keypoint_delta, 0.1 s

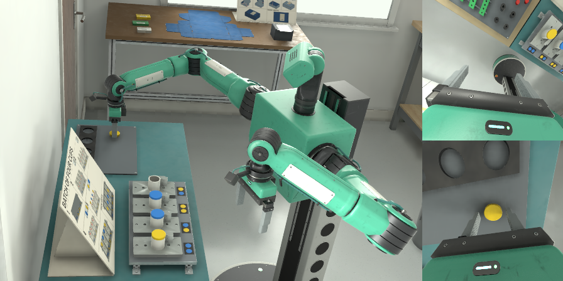R -265 1201 2011, 0 100 0, -13 0 99, 60. L 207 891 1139, 0 100 0, -45 0 89, 110. Camera 1228, 6 51 86, 99 -12 0

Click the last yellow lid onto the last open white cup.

R500508501500500500500500500 L500500500500500500500500500
